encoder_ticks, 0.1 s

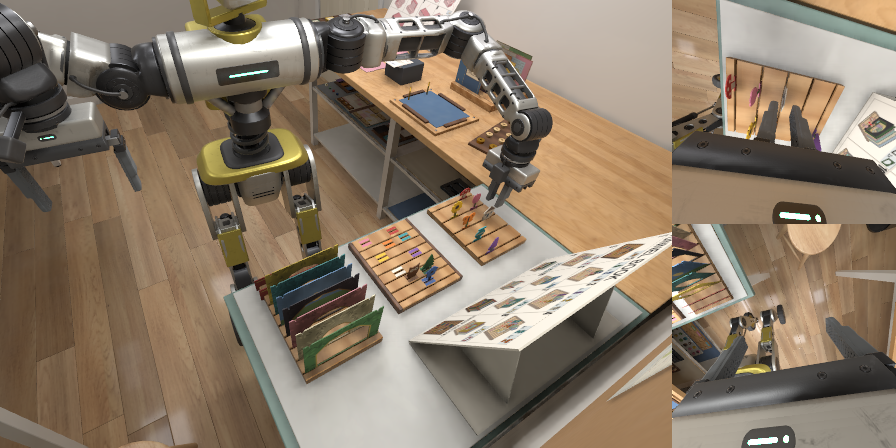R joints -6 119 29 126 -54 89 -135, 298 -286 340, 0 0 -100, 0 -100 0, 110. L joints 80 89 -96 94 89 -74 -78, 349 516 94, 0 0 -100, 99 13 0, 18. Torso joints 438. Base. Camera 795 -110 700, -62 27 -73, 38 92 2
1979,3398,2382,3485,1430,3064,514,110,2953,3065,954,3116,3060,1211,1162,18,438,0,0,2048

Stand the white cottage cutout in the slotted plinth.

1979,3398,2382,3485,1430,3064,514,110,2950,3064,953,3116,3058,1215,1164,18,438,0,0,2048
